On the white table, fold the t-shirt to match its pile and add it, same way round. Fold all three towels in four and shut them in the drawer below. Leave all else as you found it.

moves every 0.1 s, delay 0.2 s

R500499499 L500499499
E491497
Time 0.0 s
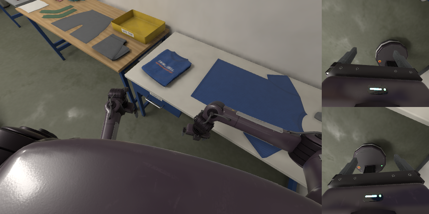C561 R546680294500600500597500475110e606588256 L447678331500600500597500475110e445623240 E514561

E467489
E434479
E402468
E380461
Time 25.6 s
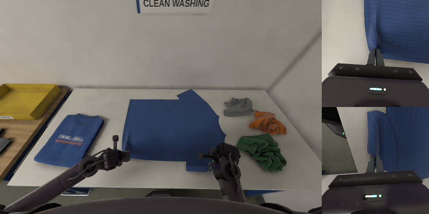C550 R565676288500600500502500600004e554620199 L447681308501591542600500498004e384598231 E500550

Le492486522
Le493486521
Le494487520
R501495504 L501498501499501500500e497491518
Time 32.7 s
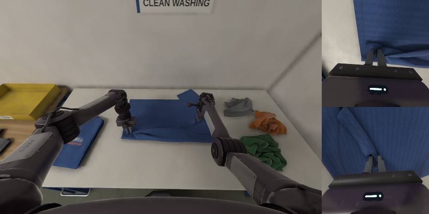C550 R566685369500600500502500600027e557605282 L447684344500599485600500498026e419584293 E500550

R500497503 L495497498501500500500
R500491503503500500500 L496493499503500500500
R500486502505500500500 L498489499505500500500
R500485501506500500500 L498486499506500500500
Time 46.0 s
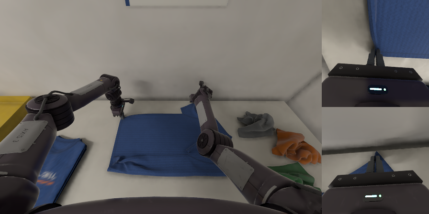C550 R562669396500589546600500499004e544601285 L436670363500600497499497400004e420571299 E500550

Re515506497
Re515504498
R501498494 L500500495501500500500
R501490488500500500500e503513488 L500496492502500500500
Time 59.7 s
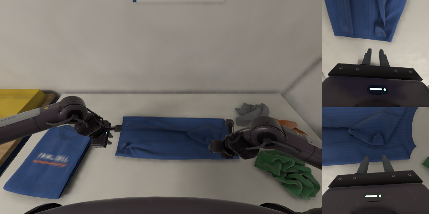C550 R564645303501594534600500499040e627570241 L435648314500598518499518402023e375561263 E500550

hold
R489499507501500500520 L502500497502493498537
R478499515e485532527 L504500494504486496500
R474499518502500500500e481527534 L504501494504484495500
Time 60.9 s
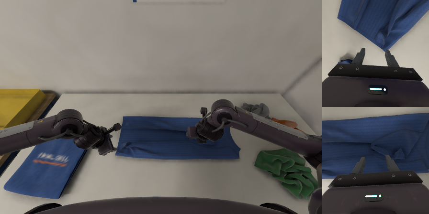C550 R540646322501592538600500499060e610580273 L439650310503595531553525419060e372562255 E500550

R475499518e478489527 L504501494503484495500
R475499518501500500500e478486527 L505501494503484495500
R475499519502500501500e477483525 L505500495504484495500
R476499518e477485521 L504500495504484495500
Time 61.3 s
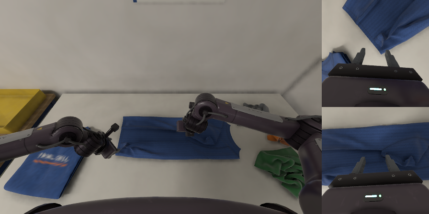C550 R528646332501591541600500499060e600575286 L441650307502593538576523439060e372563254 E500550

R475499518502500500500e474492519 L504501495504484495500
R468502517501500499500e466501519 L503504497505484493500
R461506517 L502508499505485491500
R458507517500500499500 L501509501505486490500
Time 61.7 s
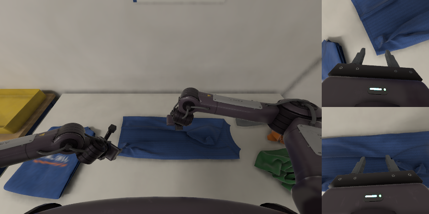C550 R517646339501591542600499499060e587571295 L442651306501590544589520458060e372564252 E500550

R458507517501499498500 L501509502506486489500
R459507516501499498500 L500509501506485489500
R459507516500500499500 L500509501506485490500
R459507517500500499500 L501509502505486490500
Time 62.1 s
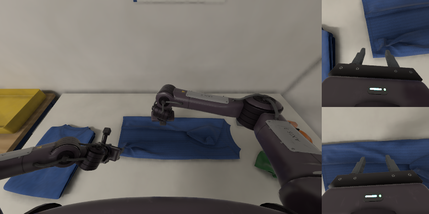C550 R498650347503591542600496500060e567574300 L443656307504586551598507481060e371564246 E500550

R462507516 L501508502505487491500
R477504509501500499500 L501504500504492494500
hold
hold
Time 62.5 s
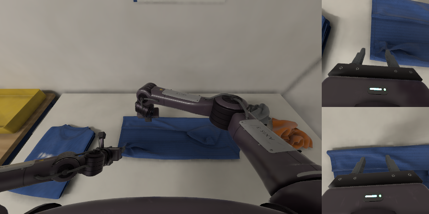C550 R483653354505591542600494499060e549574301 L443659307505582557600495499060e371566245 E500550

L502499499
hold
hold
R499499499 L499500500
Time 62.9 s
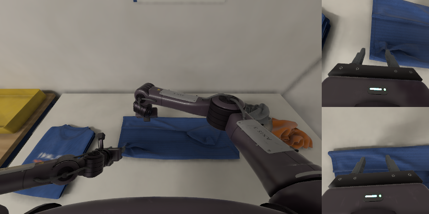C550 R483653354505590542600494499060e548574301 L443659308505582557600495499060e370566245 E500550

hold
hold
hold
hold
L503499499 B500502500
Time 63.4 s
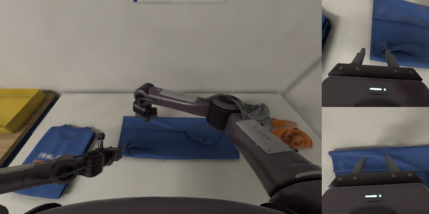C550 R483653354505590542600494499060e548574301 L443659308505582558600495499060e371566245 E500550

L505499499 B500504500
L506500499 B500505500
L507500499 B500507500
L509499499 B500509500
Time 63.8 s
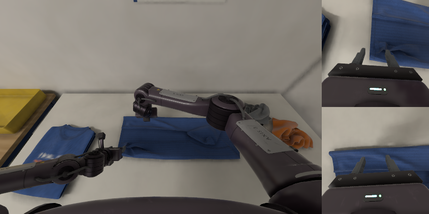C550 R483653354505590542600495499060e548574301 L444659308505582558600495499060e370567246 E500550

L511499498 B500510500
L512500498 B500511500
L514500499 B500512500
L514500499 B500514500
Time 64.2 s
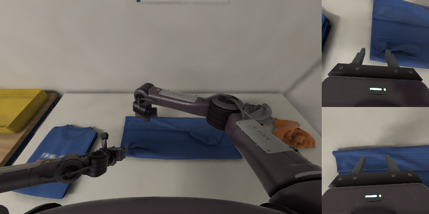C550 R483653354505590542600494499060e547574301 L448659308505582557600495499060e372570249 E500550

L515500499 B499515500
L516500498e507508515 B499515500
L516499498 B500515500
L517499499 B500516500
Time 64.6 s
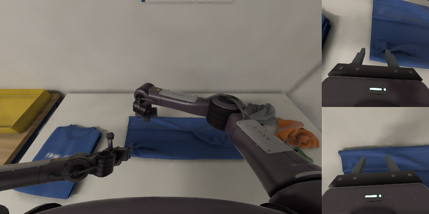C550 R483653354505590542600494499060e547574301 L454660308505582557600495499060e374574253 E500550

L517500499 B500516500
L517499499 B500516500
L516500498 B500516500
L516500499 B500515500
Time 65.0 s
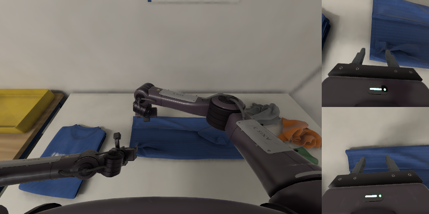C550 R483653354505590542600494499060e547574301 L461659308505582558600494499060e378578258 E500550

L515500499 B500514500
L515500498 B500513500
L513500498 B500513500
L512499499 B500512500
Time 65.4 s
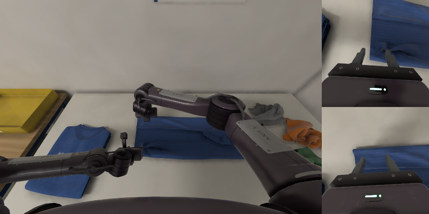C550 R483653354505590542600494499060e548574301 L468659308505582558600495499060e382584262 E500550

L510499499 B500510500
L509500498 B500508500
L508500499 B500506500
L506500499 B500505499
